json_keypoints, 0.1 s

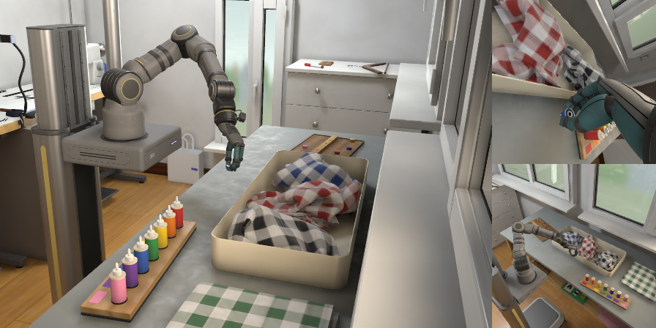R 463 -127 126, -13 -16 -98, 72 -69 2, 13, tips 13 25 105, 20 50 106, 5 51 106. Base. Camera 888 -1377 580, -28 91 -32, 95 30 2
{"arm": {"points": [478.0, -107.8, 243.3, 450.7, -115.9, 125.5, 474.8, -138.8, 126.2], "thumb": [13.1, 24.8, 105.2], "index": [19.6, 50.3, 105.7], "middle": [4.9, 51.1, 105.7]}, "base": [0.0, 0.0, 0.000]}

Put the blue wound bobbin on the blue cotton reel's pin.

{"arm": {"points": [471.6, -174.5, 252.3, 449.7, -186.5, 134.5, 464.0, -200.5, 134.9], "thumb": [13.2, 32.3, 103.7], "index": [19.0, 47.2, 104.9], "middle": [4.6, 45.9, 103.8]}, "base": [-0.1, -0.1, 0.000]}
